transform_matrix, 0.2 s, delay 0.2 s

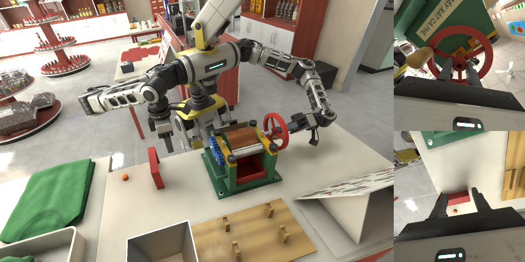R 304 -353 208, 0 0 -100, 96 -29 0, 56. L 449 48 150, -29 -96 0, 58 -18 79, 32. Base. Camera 809 -487 661, -69 35 -63, 52 85 -11
right matrix: 0.291 0.957 0.002 0.304 0.957 -0.291 0.000 -0.353 0.001 0.002 -1.000 0.208; gripper: 0.056
left matrix: 0.759 0.583 -0.291 0.449 -0.229 -0.180 -0.957 0.048 -0.610 0.793 -0.003 0.150; gripper: 0.032
base: 0.000 0.000 0.000

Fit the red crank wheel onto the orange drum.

right matrix: 0.292 0.957 0.002 0.304 0.957 -0.292 0.000 -0.353 0.001 0.002 -1.000 0.208
left matrix: 0.754 0.589 -0.291 0.445 -0.232 -0.176 -0.957 0.038 -0.615 0.789 0.004 0.153; gripper: 0.000
